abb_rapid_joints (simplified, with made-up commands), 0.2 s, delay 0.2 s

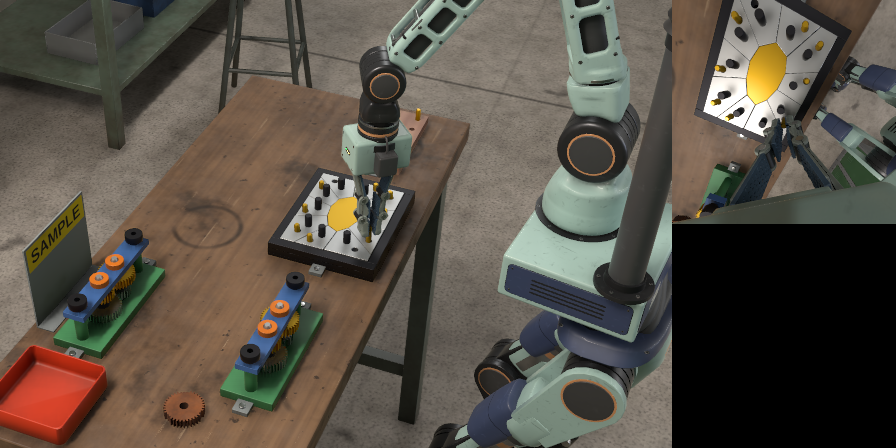R joints -5 12 23 133 -8 36 74, 337 146 68, 1 0 -100, -65 -76 -1, 8. Torso joints 347. Base. Camera -248 1374 1126, 37 -70 -62, -87 -49 3
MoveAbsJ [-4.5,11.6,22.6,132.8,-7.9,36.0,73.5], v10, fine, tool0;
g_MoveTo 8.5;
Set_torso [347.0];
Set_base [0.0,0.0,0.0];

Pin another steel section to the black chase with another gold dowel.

MoveAbsJ [-2.1,12.9,25.1,132.6,-9.2,35.7,74.6], v50, fine, tool0;
g_MoveTo 23.8;
Set_torso [345.9];
Set_base [-0.2,0.2,0.0];
